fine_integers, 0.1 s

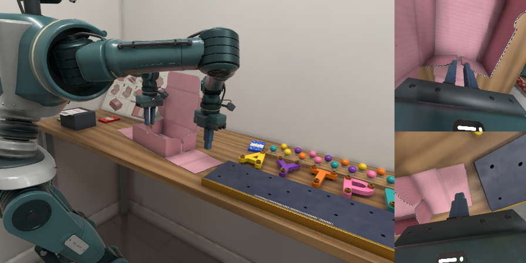R 446 -285 78, 3 0 -100, -5 -100 0, 0. L 449 65 75, -1 -1 -100, -100 6 1, 17. Base. Camera -203 -842 408, 69 65 -31, 70 -71 7
44634,-28518,7841,-31386,760,-423,0,44892,6457,7492,21440,-22774,40,1705,0,0,0

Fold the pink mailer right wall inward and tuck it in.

44486,-32405,4041,-31475,898,-13,21,45177,6966,5915,21571,-22739,-154,2106,-2,-1,0
